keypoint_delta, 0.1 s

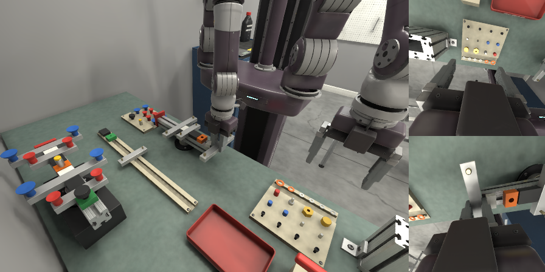R 59 418 490, -1 100 0, -76 0 65, 23. L 287 283 267, 0 100 -1, -75 1 66, 94. Base. Camera 501, 2 61 79, 100 -3 0

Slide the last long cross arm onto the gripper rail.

R497501503482499515517500485 L500500500500500500500500500 B500500500
